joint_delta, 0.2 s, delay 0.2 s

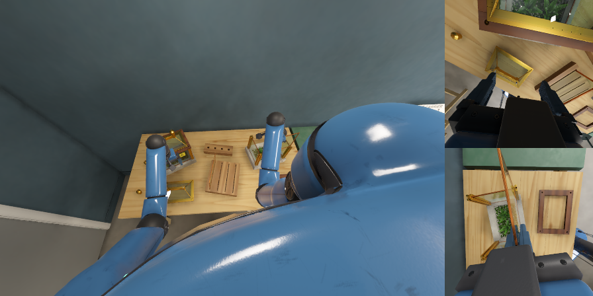R joints 37 8 111 -20 -108 56, 367 -526 263, -8 -35 -93, -98 20 1, 7. L joints -20 21 86 0 -107 20, 532 49 218, 0 0 -100, 0 -100 0, 94. Torso joints 845. Base. Camera 92 -33 957, 48 -25 -84, -46 -89 0

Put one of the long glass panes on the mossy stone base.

R500478447507572525493
